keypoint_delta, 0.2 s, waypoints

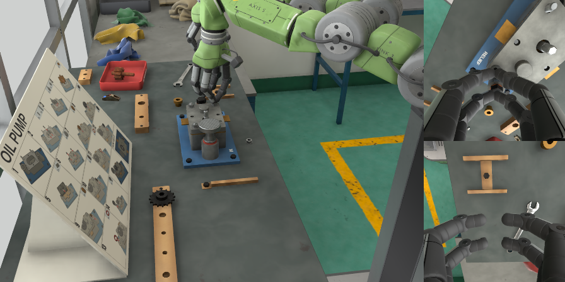R -18 496 1274, 0 100 0, -99 0 -13, 18, tips 18 -17 131, 18 17 130, -18 17 130, -18 -17 130. L -12 513 1017, -6 100 7, -72 0 -69, 0, tips 19 7 146, 18 -7 146, -18 -5 145, -18 5 146. Base. Camera 606, -1 54 84, 100 2 0

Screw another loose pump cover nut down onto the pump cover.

R500500500504501501495501500t500500500i500499500m500500500r500500500 L502502501505500515515499497t500486493i500522488m500520489r500480489 B500500500
